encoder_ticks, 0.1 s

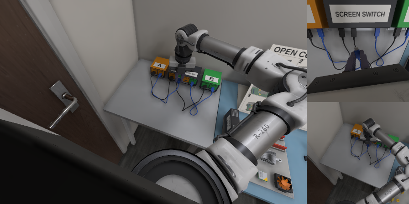R joints 41 102 -93 103 -81 86 -131, 735 88 93, 1 -3 -100, 22 -98 3, 14. Torso joints 554. Camera 238 27 572, 54 22 -81, 37 -93 0
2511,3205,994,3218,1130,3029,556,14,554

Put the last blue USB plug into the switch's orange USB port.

2513,3198,977,3172,1121,3021,604,0,553
